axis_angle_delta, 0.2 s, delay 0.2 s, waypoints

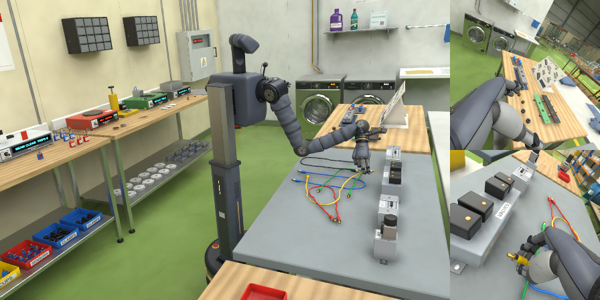R 203 -668 62, 6 -18 -98, -96 -28 -1, 10, tips 15 34 124, 24 59 125, 6 60 125, -10 43 56, -22 42 51. L 481 4 386, 38 -81 -45, -91 -42 -2, 96, tips 15 12 123, 21 -106 124, 4 -106 125, -13 -107 122, -28 -104 102. Base. Camera -1370 -1366 778, 64 69 -33, 71 -70 -8

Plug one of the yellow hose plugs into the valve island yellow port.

right position: 0.8 -2.1 -0.6; rotation: 0.90 0.29 -0.34 12.4; gripper: 0.0; thumb: 0.2 2.0 -0.7; index: -0.1 -0.9 -0.3; middle: -0.1 -0.9 -0.4; ring: 0.0 0.0 0.0; little: 0.1 -0.1 0.0
left position: -0.1 0.0 0.0
base: 0.0 0.0 0.0
